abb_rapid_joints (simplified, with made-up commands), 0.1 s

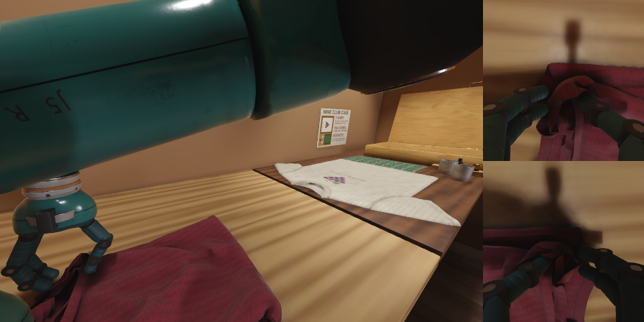R joints 98 -3 -90 82 -93 69 165, 262 207 34, -4 7 -100, -50 86 8, 34, tips 0 -26 146, 12 25 147, -12 25 147. L joints 72 70 -79 104 -98 75 -9, 427 300 34, -4 7 -100, 49 -87 -8, 35, tips 0 27 145, 12 -25 146, -12 -26 146. Torso joints 481. Base. Head 0 14. Camera 202 0 287, 97 0 -24, 0 -100 0
T_ROB_R: MoveAbsJ [98.3,-2.6,-89.8,82.2,-92.9,69.2,164.7], v10, fine, tool0;
T_ROB_R: g_MoveTo 33.7;
T_ROB_R: Set_thumb [0.0,-25.8,145.5];
T_ROB_R: Set_index [11.5,24.9,146.8];
T_ROB_R: Set_middle [-11.5,25.1,146.8];
T_ROB_L: MoveAbsJ [72.2,69.7,-78.9,104.4,-97.7,75.3,-9.0], v10, fine, tool0;
T_ROB_L: g_MoveTo 35.1;
T_ROB_L: Set_thumb [0.0,26.7,145.2];
T_ROB_L: Set_index [11.5,-25.4,146.4];
T_ROB_L: Set_middle [-11.5,-25.6,146.4];
Set_torso [481.5];
Set_base [0.0,0.0,0.0];
Set_head [0.1,14.0];

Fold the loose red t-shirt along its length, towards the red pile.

T_ROB_R: MoveAbsJ [98.3,-3.3,-89.9,81.6,-92.9,69.2,164.7], v30, fine, tool0;
T_ROB_R: Set_thumb [0.0,-26.1,145.6];
T_ROB_R: Set_index [11.5,24.3,146.3];
T_ROB_R: Set_middle [-11.5,24.6,147.0];
T_ROB_L: MoveAbsJ [72.0,70.2,-78.8,104.5,-97.7,75.2,-9.3], v30, fine, tool0;
T_ROB_L: g_MoveTo 34.7;
T_ROB_L: Set_thumb [0.0,26.9,145.3];
T_ROB_L: Set_index [11.5,-25.3,146.4];
T_ROB_L: Set_middle [-11.5,-25.7,146.4];
Set_head [0.1,13.8];
